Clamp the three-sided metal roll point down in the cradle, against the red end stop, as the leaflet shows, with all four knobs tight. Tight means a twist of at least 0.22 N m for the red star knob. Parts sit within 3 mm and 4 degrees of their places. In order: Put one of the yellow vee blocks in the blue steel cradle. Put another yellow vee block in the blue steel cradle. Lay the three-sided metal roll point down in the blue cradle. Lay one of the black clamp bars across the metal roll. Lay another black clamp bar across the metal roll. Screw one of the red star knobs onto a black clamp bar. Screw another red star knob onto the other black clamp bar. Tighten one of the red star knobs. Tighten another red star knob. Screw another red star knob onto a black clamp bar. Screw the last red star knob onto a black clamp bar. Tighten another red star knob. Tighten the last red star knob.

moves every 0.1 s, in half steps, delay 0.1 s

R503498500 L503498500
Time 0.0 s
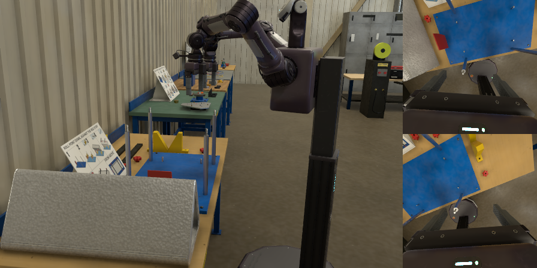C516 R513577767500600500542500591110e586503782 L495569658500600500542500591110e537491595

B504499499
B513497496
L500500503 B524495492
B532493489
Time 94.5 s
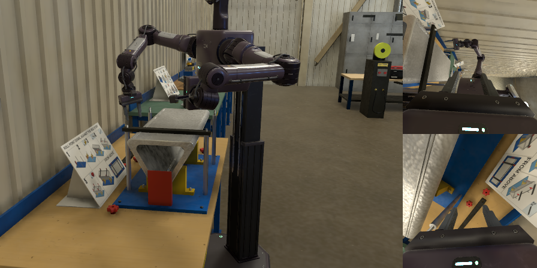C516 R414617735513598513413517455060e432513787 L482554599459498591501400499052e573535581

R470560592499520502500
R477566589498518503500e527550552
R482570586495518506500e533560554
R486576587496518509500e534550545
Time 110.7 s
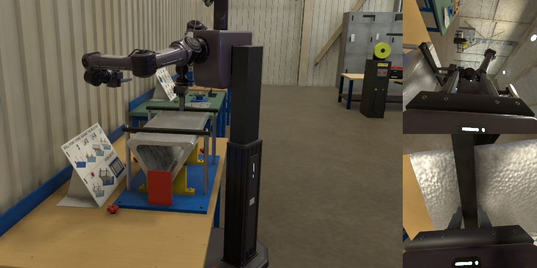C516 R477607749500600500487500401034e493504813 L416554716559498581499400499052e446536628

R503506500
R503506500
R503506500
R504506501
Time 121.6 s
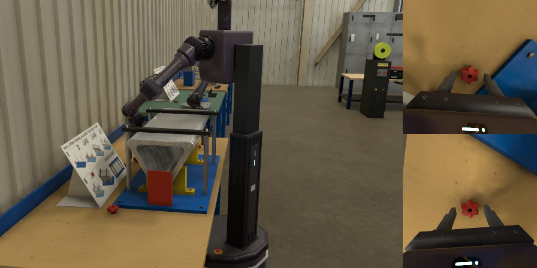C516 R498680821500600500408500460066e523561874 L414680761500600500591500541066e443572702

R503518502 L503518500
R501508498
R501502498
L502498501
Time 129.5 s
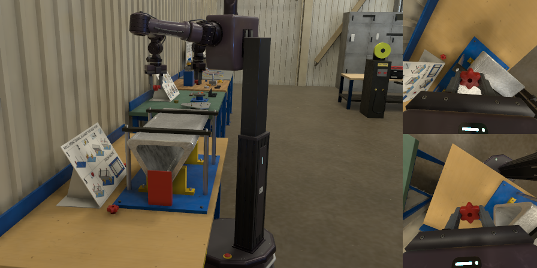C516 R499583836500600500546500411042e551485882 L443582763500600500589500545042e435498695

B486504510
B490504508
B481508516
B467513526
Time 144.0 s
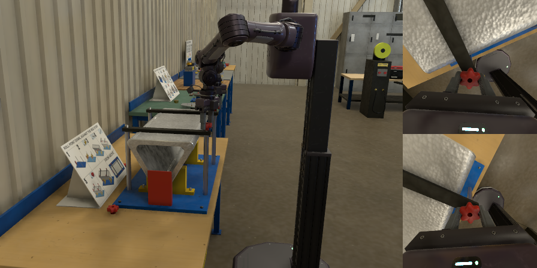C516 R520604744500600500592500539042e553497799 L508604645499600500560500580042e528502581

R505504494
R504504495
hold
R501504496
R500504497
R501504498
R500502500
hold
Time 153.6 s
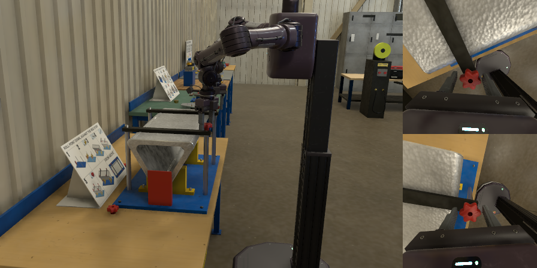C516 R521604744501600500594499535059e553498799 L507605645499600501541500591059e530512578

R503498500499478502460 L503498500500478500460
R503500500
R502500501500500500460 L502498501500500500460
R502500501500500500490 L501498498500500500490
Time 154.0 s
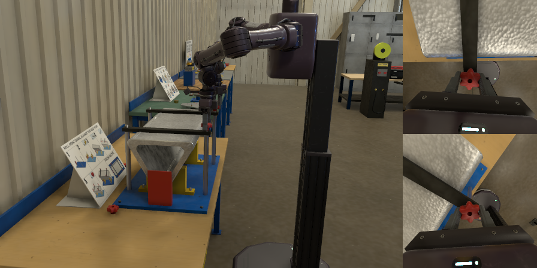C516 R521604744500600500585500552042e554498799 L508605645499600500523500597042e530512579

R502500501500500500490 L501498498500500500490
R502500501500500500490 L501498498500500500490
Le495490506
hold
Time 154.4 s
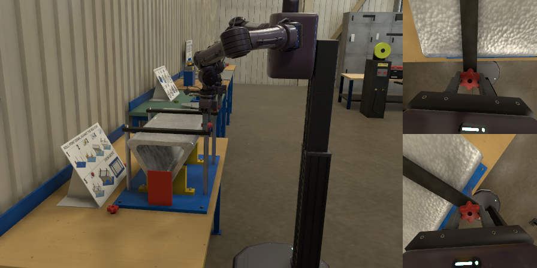C516 R521604744500600500585500552042e554498799 L508605645499600501523500597042e530512579

hold
hold
hold
hold
R502500501500550500500 L501498498499548502500
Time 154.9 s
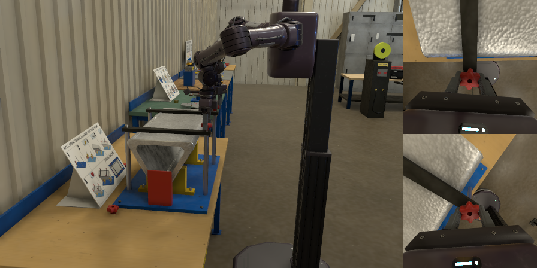C516 R521604744500600500585500552042e553498799 L508605645499600501523500597042e530511579

R502500501500598500500 L501498498499596502500
R503500500500614500500 L501500498500612500500
R504500501500616500500 L501500498499616502500
R504500501500614500500 L501500498499616502500e492486507
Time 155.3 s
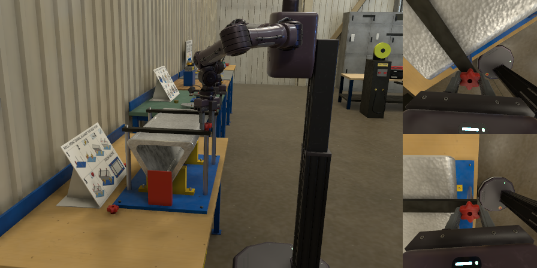C516 R520604744500600500599500485042e554501800 L508605645499600501578500562042e530510579

R504500501500614500500e502510501 L501498498500614500500
R504500501500614500500 L500498497500614500500
R506500499500614500500 L500500497500616500500
R506500499500614500500 L500498497500616500500
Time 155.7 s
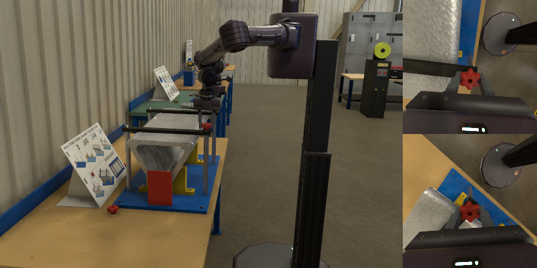C516 R520604744500600500553500415042e555504801 L508605645500600501598500480042e529507580

R506500499500614500500 L500498497500614500500e493486510
R506500499500614500500e502510501 L500498497500614500500
R507500498500614500500 L498498496502616501500
R507500498500614500500 L497498498502616501500
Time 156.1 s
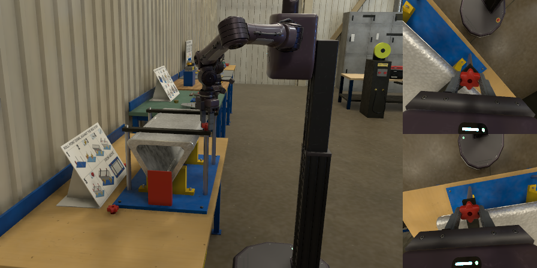C516 R520604744500600500469500405042e556507802 L508605645501600501548500413042e528505581

R505500496498614499500 L497498498500614500500
R505500496500614500500e502510501 L497498498502614501500e492486514
R505500496500614500500 L498498499502614501500
R505500496500614500500 L497498500500614500500
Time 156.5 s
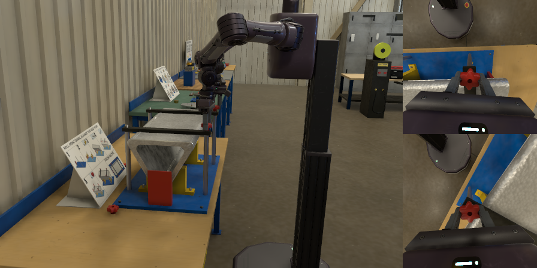C516 R520604744500600500407500463042e557510802 L508605645501600499465500406042e527502582

R504500495500614500500e498500499 L497498500500616500500e491480516
R504500495500614500500e494492495 L497498500501616498500e495490506
R504500495500614500500 L497498500501614498500
R502500497500614500500e498508499 L499498502500614500500
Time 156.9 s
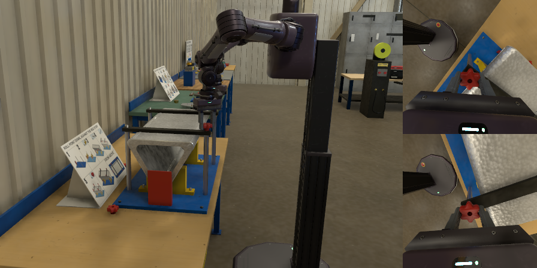C516 R521604744500600500412500548042e557510802 L508605644500600499406500466042e526499584

R502500497500614500500e495492496 L499498502501616498500e499504502
R502500497500614500500 L499498502501616498500
R502500497500606500517e497504498 L499498502500606500517
R501500498500566500500 L500498500500566500500
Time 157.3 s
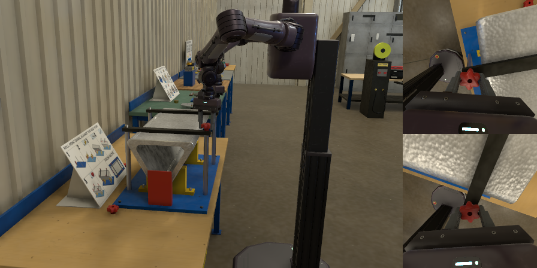C516 R521605744500600500479500598042e558511802 L508605644499600499413500549042e527499584

R501500498500524500500 L500498500500524500500
hold
L503500500
hold
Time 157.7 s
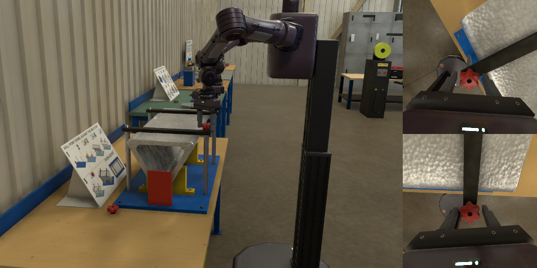C516 R521605744500600500499500600059e557511802 L507605645499600499424500565059e526498584

hold
hold
R503498500500450500500 L504498501500452500500
R501498498500402500500e492484497 L503498500500404500500
R501498498500388500500 L501500498500386500500
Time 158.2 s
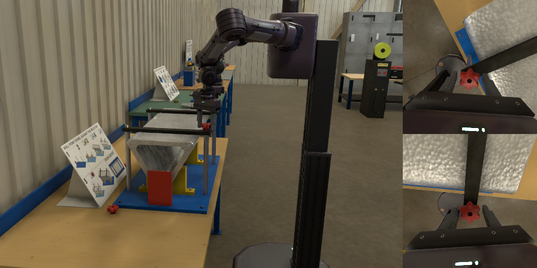C516 R521605744500600500484500599059e557511802 L508605645499600499415500553059e526498584

R501498498500386500500 L501500498500386500500
R503498500499386502500 L503500500500386500500
R503498500499386502500e495488496 L504498501500386500500
R503500500500386500500 L504498501500386500500
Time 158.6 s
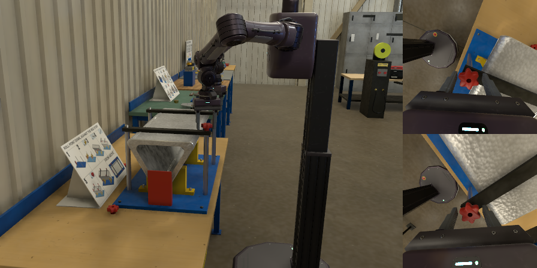C516 R520605744500600500414500552059e557508802 L507605645501600499405500470059e527503582

R502498501500386500500 L502498501500386500500e501514498
R503498500500386500500 L501500498500386500500
R503500500500386500500e492484494 L503500500499386502500
R503500500500386500500 L503500500499386502500
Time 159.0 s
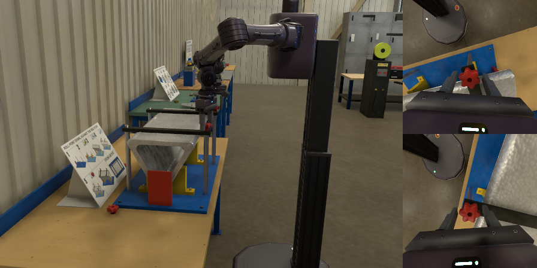C516 R521605744500600500405500468059e556505801 L508605645502600500462501407059e528506581

R500498500499386502500e493484492 L503498500500386500500e505508496
R503498500499386502500 L503498500500386500500
R503498500500386500500 L502498501500386500500
R503498500500386500500e488482489 L502498501500386500500
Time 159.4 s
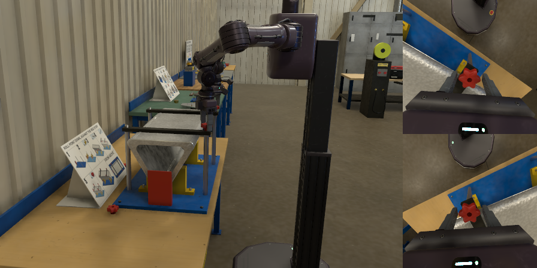C516 R521605744500600500464500407059e555502800 L508605645501600501547500412059e529509579

R502500501500386500500 L500498500499386502500
R500498500499386502500 L503500500500386500500
R503498500500386500500e498502499 L503500500500386500500e500510503
R504498501500386500500 L503498500500386500500
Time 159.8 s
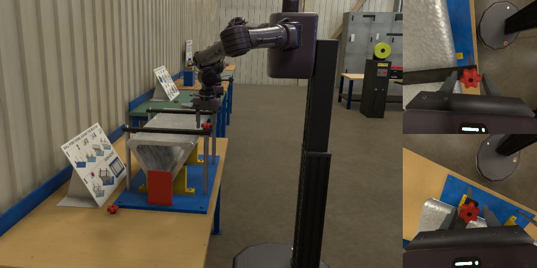C516 R520605744501600500548500412059e553498799 L508605645500600501598500479059e531512578

R503500502500386500500e498502499 L502498501500386500500e495500506
R502500501500386500500 L503500500500386500500e494490505
R503500500500386500500 L503498500500386500500
R501498498500386500500 L503498500500386500500
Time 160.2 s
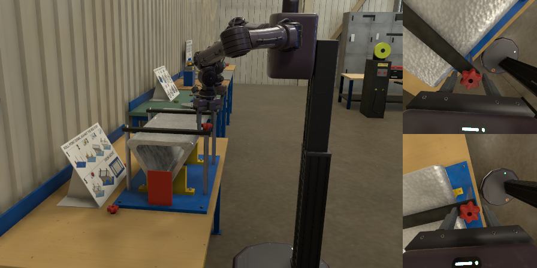C516 R521605744500600501598500481059e553498798 L507605645499600501579500561059e530511579

R501498498500394500460 L503500500500394500460
R503498500500434500460 L503500500500434500460e496504505
R504498501498478499460 L503498500500478500460
hold
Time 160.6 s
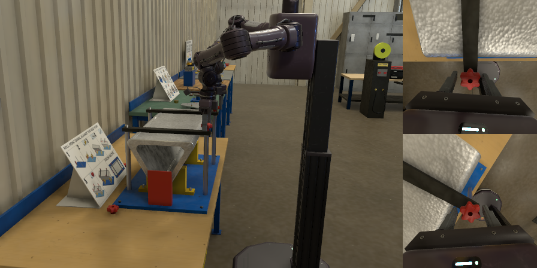C516 R520605744500600501587500550059e552496797 L508605645499600500519500598059e531513579

L502498501500500500460
R501500498502500501460 L501498498500500500490
R503500500502500501490 L501498498500502500490
R503500500500500500490 L501498498500502500490
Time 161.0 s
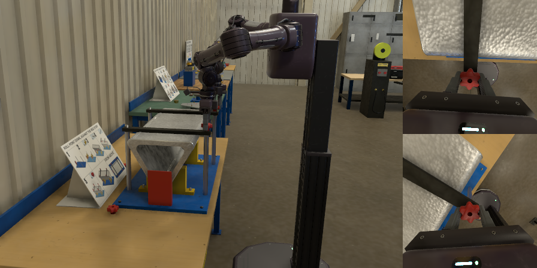C516 R521605744500600500586500551042e552496797 L508605645499600500518500598042e531513579

R503500500500500500490
hold
hold
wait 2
R503500500500548500500 L501498498500548500500
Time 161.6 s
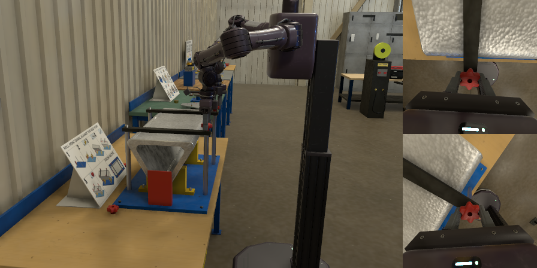C516 R521605744500600500586500551042e553496797 L508605645499600500519500598042e531513579

R503500500500598500500 L501500498500596500500
R503500500500614500500 L501500498500614500500e495484504
R503500500500614500500 L501500498500614500500
R503500500500614500500 L501500498500616500500
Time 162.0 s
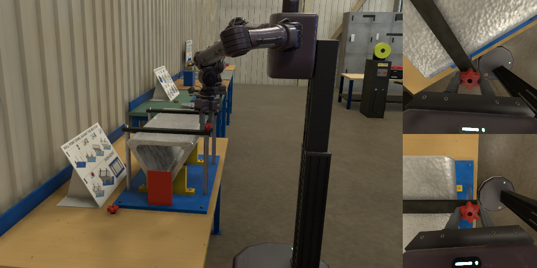C516 R520605744500600500599500485042e554499799 L508605645499600501576500565042e530511579

R503500500500614500500 L501500498500616500500
R504500498500614500500e500514500 L500500497500616500500e495486504
R504500498500614500500 L500500497500616500500
R504500498501614498500 L500500497500614500500
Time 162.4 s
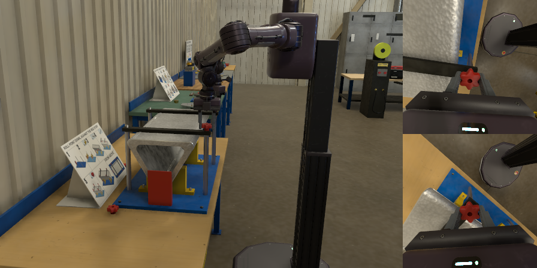C516 R520605744500600500552500415042e555503800 L508605645500600501599500483042e530509579

R504500498501612498500 L500500497500614500500
R504500498500614500500e502512501 L500500497500616500500e495482511
R504500498500614500500 L500500497500616500500
R504500498501614498500 L498500499500616500500
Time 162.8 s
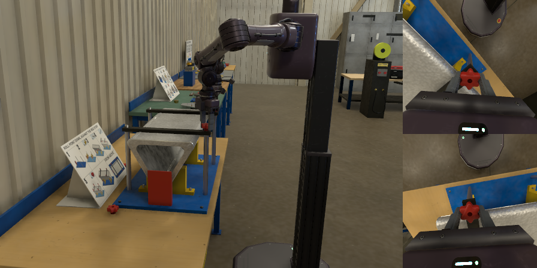C516 R520605744500600500469500405042e556506801 L508605645501600501551500414042e529506580

R504500498500614500500 L498500499500616500500
R504500498500614500500e500508500 L498500499500616500500e491484513
R502500497500614500500 L498498499500616500500
R502500497498612499500 L498498499500614500500
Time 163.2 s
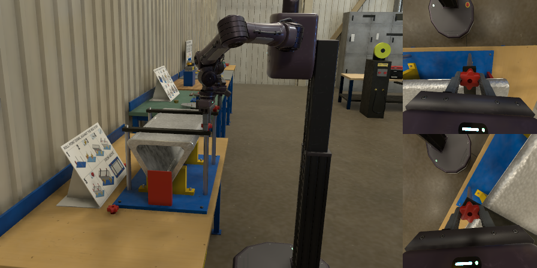C516 R520605744500600500407500463042e557509802 L508605645501600500467500406042e528504582

R502500497498614499500 L498498499500616500500e491482516
R502500497500614500500 L498498499500616500500
R502500497500614500500e494498495 L497498500500616500500
R502500497498614499500e494488495 L499498502500616500500e495496506
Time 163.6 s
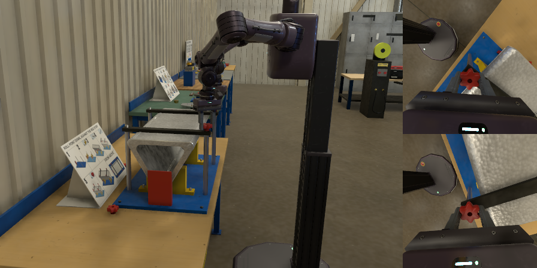C516 R520605744500600500411500547042e558512802 L508605645500600499406500465042e527500583

R502500497500614500500 L499498502500616500500
R502500497500614500500 L500498500500616500500
R502500497499606502517e500506500 L500498500500608500517
R502500497499566502500 L500498500500566500500
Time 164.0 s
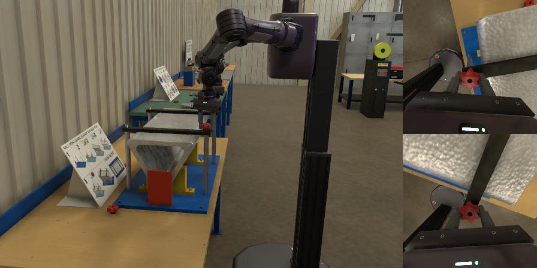C516 R521605744500600500478500597042e557512802 L508605645499600499413500549042e526498584

R501500498500522500500 L500498500500524500500
hold
hold
R503498500
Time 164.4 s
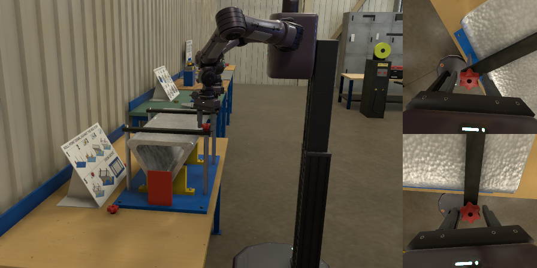C516 R520605744500600500497500600059e557512802 L507605645499600499424500565059e526497584

hold
hold
L503500500
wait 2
R503498500500452500500 L503498500500450500500
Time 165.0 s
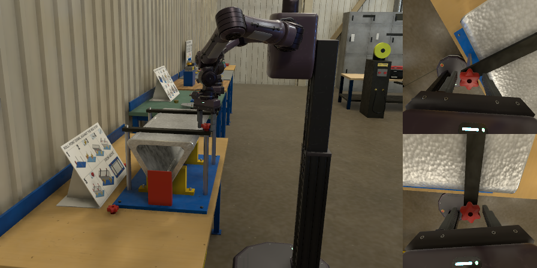C516 R520605744500600500496500600059e557512802 L507605645499600499424500565059e526497585

R503498500500404500500 L503498500500402500500
R503498500500388500500 L503500500500388500500
R503498500500386500500e494490495 L503500500500386500500
R501500498500386500500 L503500500500386500500
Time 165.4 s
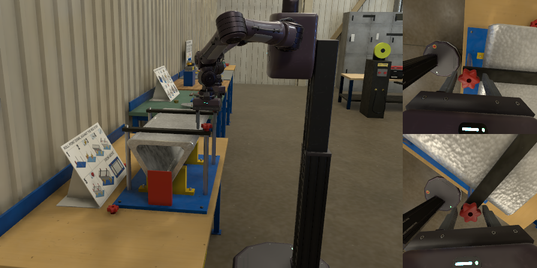C516 R521605744500600500434500575059e557511802 L507605645500600499400500502059e527500583

R501498498500386500500e494486495 L503498500500386500500e500510500
R503498500500386500500 L503498500500386500500
R503498500500386500500 L504500501500386500500
R503500500500386500500e492486494 L503500500500386500500
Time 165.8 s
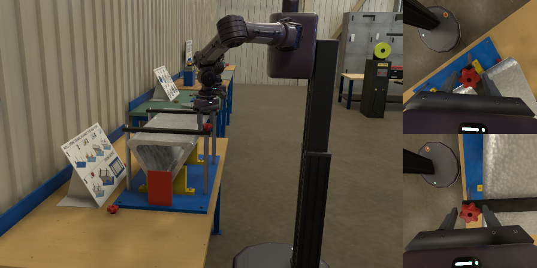C516 R521605744500600500400500498059e556508802 L508605645501600500435501424059e527503582

R502498501499386502500 L503498500500386500500
R502500501500386500500 L503498500500386500500
R503500500500386500500e492482494 L503500500500386500500
R503498500500386500500 L502500501500386500500
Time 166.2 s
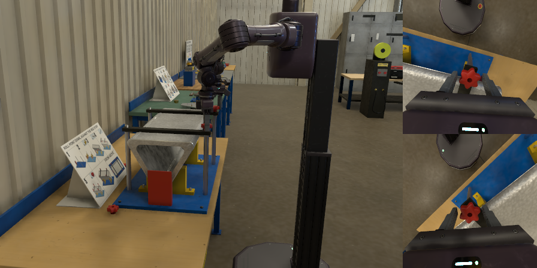C516 R520605744500600500446500416059e555504801 L508605645501600501527501404059e529508580

R503498500500386500500 L503498500498386499500e499510502
R503498500500386500500 L503498500498388499500
R502498501500386500500e491484491 L502498501499388502500
R503498500500388500500 L502498501499386502500
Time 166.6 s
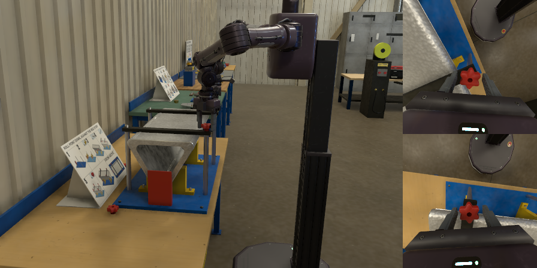C516 R521605744501600500520500402059e554502800 L508605645501600501586500448059e530510579

R503500500500386500500e491480491 L503500500500384500500e501506498
R503500500500386500500e495492496 L501500498500386500500
R502498501500386500500 L501498498500386500500
R502498501498386499500 L502498501500386500500e496506505
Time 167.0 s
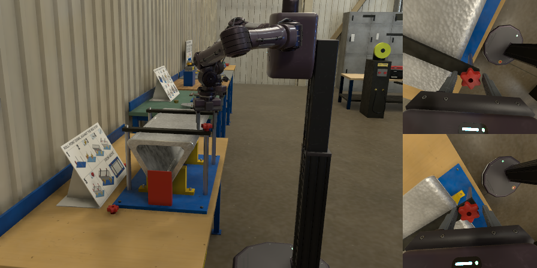C516 R521605743500600501588500452059e553499798 L507605645499600501595500533059e530511579

R502498501498386499500e498504499 L503500500500386500500e494494505
R503498500500386500500 L503498500500386500500
R503500500500394500460 L502498501500394500460
R503500500500434500460 L503500500500434500460
